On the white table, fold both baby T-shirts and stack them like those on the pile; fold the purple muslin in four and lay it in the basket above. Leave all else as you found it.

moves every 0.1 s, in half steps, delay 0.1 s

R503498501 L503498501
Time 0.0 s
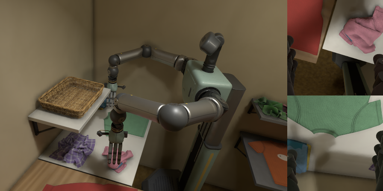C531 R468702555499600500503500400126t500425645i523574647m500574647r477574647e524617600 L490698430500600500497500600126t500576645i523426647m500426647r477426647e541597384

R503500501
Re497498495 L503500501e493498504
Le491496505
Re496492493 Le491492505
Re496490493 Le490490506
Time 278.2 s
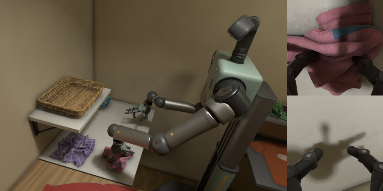C531 R521729541467594509407466514039t500471645i523602629m500528646r477600631e624678515 L493747457501600504420503440056t500538645i523398629m500464647r477398629e542653404

L511502526499470498500
L512502528499468498500
L511500526500468500500
L512500525500468500500
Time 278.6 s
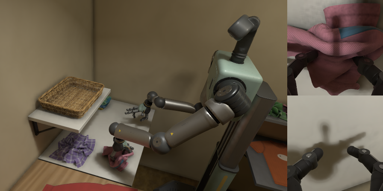C531 R521729541467594508407466514039t500471645i523602629m500528646r477600631e624678515 L494748462500600503436503424057t500539645i523398629m500464647r477398629e543654407

L511500526500470500500t500499500
L511502526500470500500
L511500526502468499500t500498501
L512500525502468499500
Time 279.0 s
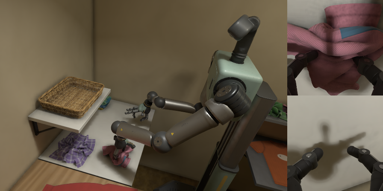C531 R521729541467594509407466514039t500471645i523602629m500528646r477600631e624678515 L496748467499600503454503411057t500539645i523398629m500464647r477398629e545656411

L512502525500470500500
L511502526500468500500t500498500
L511502526500468500500
L512500528500468500500
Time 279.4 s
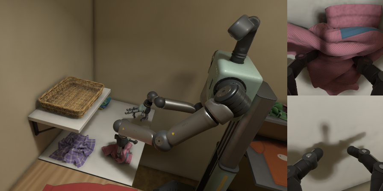C531 R521729541467594509407466514039t500471645i523602629m500528646r477600631e624678515 L497748473498600503476503403056t500538645i523398629m500464647r477398629e547658414

L511500526500468500500
L511502526502470499500
L510500525502470499500
L512500525500468500500
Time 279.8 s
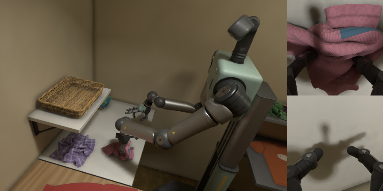C531 R521729541467594508407466514039t500471645i523602629m500528646r477600631e624678515 L499748478498600503498503400056t500538645i523398629m500464647r477398629e549659419

L512502525500468500500
L511502526501468502500
L511502526501468502500t500499499
L511500526500468500500
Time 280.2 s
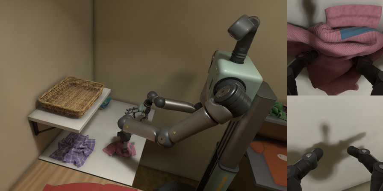C531 R521729541467594508407466514039t500471645i523602629m500528646r477600631e624678515 L500748483497600502522503402056t500537645i523398629m500464647r477398629e552661423

L511500526500468500500
L511502526500468500500
L510500525501468502500
L509500523501472502500
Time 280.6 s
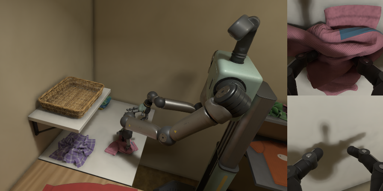C531 R521729541467594508407466514039t500471645i523602629m500528646r477600631e624678515 L502748489497600501544502410055t500537644i523398629m500464647r477398629e554662428

L508500514500482500500t500500501
hold
hold
L502500499503500501500
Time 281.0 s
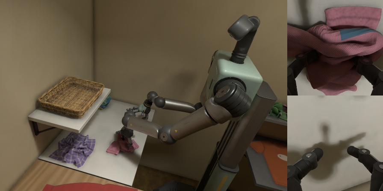C531 R521729541467594508407466514039t500471645i523602629m500528646r477600631e624678515 L503748492497600500553502415055t500537645i523398629m500464647r477398629e556663430

hold
hold
Lt500501500
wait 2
L501482497500494500500t500497500m500503500
